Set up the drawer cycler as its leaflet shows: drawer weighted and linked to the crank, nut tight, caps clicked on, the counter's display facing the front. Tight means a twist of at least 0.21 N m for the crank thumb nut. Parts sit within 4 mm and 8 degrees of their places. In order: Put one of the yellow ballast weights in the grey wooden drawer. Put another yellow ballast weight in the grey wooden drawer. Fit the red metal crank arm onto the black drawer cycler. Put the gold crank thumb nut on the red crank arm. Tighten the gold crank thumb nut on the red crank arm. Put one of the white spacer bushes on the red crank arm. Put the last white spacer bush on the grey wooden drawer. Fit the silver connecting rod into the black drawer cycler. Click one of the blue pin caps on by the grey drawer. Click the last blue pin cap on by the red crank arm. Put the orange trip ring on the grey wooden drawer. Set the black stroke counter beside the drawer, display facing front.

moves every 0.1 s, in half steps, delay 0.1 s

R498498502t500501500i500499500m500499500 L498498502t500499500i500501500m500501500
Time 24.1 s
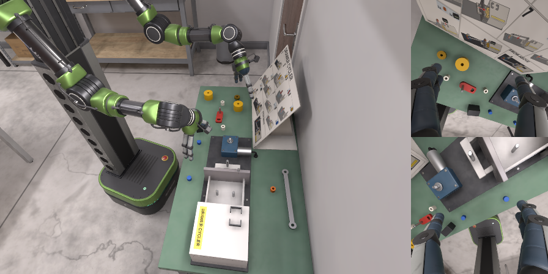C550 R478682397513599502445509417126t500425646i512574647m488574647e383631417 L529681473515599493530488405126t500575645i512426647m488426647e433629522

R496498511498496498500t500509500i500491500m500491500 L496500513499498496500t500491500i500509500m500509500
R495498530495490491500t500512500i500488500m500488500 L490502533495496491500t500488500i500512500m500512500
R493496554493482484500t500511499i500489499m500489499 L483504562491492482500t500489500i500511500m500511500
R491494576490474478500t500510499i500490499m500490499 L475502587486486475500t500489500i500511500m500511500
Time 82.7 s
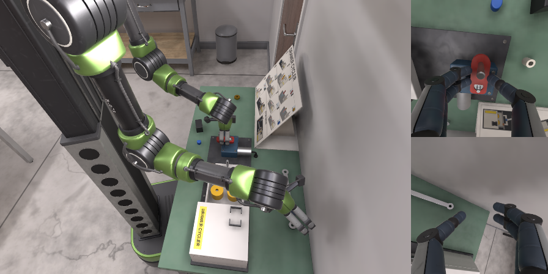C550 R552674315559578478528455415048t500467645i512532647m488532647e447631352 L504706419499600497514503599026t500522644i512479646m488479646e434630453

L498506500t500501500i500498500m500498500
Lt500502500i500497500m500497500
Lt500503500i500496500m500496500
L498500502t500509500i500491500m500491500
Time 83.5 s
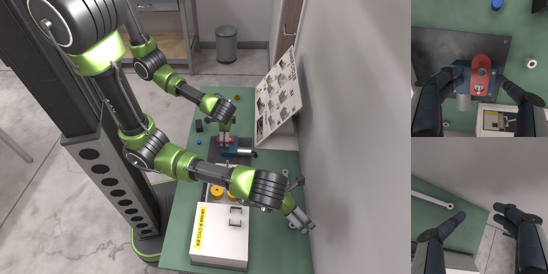C550 R552674315559578478528455415048t500467645i512532647m488532647e447631352 L504707419499600497514503599059t500539645i512463647m488463647e435630453

Lt500501500
hold
L498490502
L498478502
L499456506498496498500
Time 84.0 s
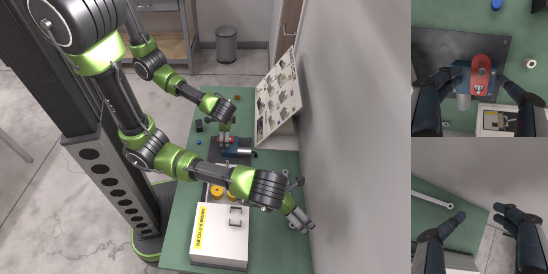C550 R552674315559578478528455415048t500467645i512532647m488532647e447631352 L504706419499600497514503599062t500540646i512461647m488461647e435630453

L500434512494490497500
L503428531487474494500
L505436554478452488500
L509456577471432483500
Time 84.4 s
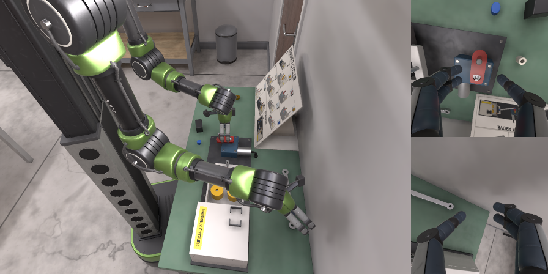C550 R552674315559578478528455415048t500467645i512532647m488532647e447631352 L505697422502600493506507600062t500540646i512461647m488461647e432631456

L511476589465418480500
L512490595463410477500
L512498595463406479500
L510500593467406482500
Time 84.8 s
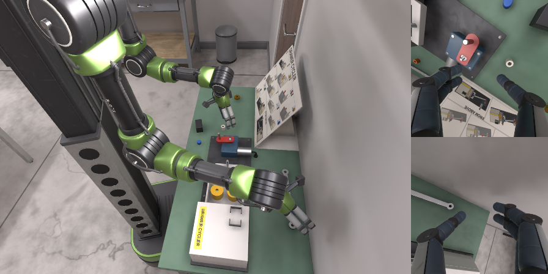C550 R552674315559578478528455415048t500467645i512532647m488532647e447631352 L507693435519596478465527590062t500540646i512461647m488461647e423631462

L510500591468404484500
L510500591470404485500
L511500589470402487500
L511500587470402489500
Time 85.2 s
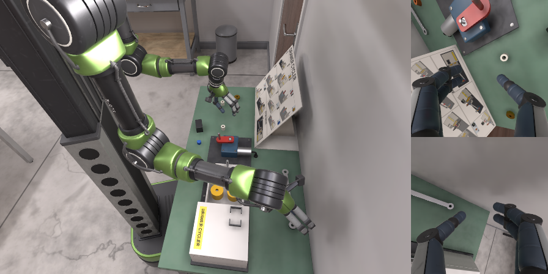C550 R552674315559578478528455415048t500467645i512532647m488532647e447631352 L510693450540589477429546554062t500540646i512461647m488461647e415631464

L511500587469402493500
L513500586468402494500
L513500586470402495500
L513500586470402497500
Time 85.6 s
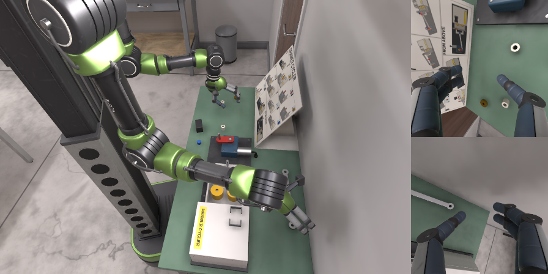C550 R552674315559578478528455415048t500467645i512532647m488532647e447631352 L512693464554584488416554501062t500540646i512461647m488461647e412631462

L513500586470402499500
L514498584467402500500
L514498584465404502500
L514498584463404504500
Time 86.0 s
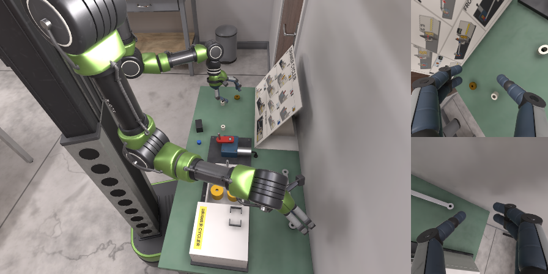C550 R552674315559578478528455415048t500467645i512532647m488532647e447631352 L515693478556583504430550448062t500540646i512461647m488461647e413631461

L516498584461406505500
L516506584461408505500
L516516582461410505500
L510540569467424504500
